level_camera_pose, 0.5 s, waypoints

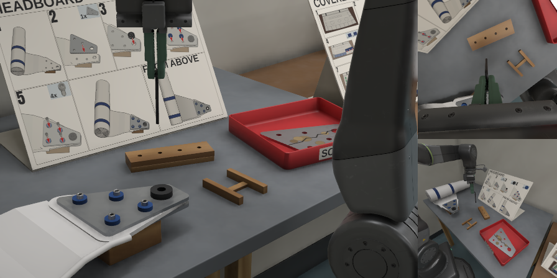R -79 336 1031, 0 100 0, 100 0 3, 4. Base. Camera 530, 0 40 92, 100 -1 0
R480584508500600500600500503004 B500500500

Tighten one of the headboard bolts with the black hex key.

R465583474500600500585500552000
